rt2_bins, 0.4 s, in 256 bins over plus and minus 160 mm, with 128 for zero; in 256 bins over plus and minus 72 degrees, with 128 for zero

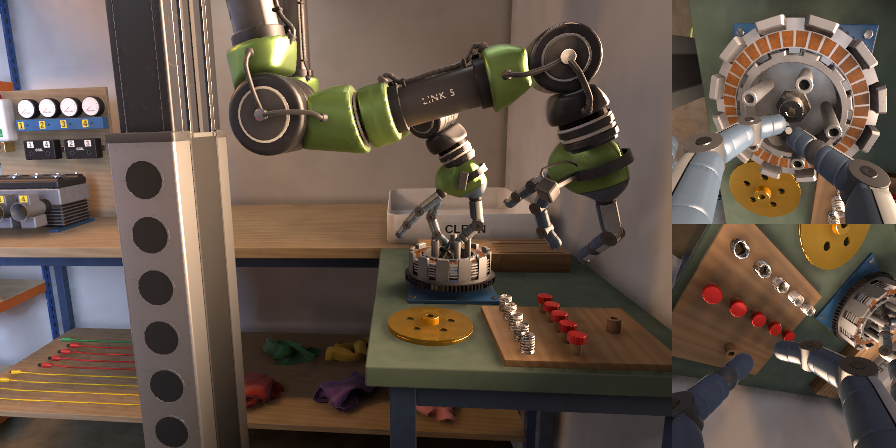R 511 -206 1007, -6 49 -87, -70 60 39, 63, tips 0 -34 146, 12 1 142, -12 90 139. L 388 17 947, -16 -1 -99, 99 -6 -16, 43, tips 0 11 145, 12 -7 144, -12 -91 138. Base. Camera 296 -873 1167, -13 97 -20, 99 12 -3

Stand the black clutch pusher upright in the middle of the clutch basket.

0 128 128 128 128 128 128 128 128 128 128 128 128 128 128 128 128 128 129 131 128 128 128 199 128 128 128 128 128 128 128 128 128 128 128 128
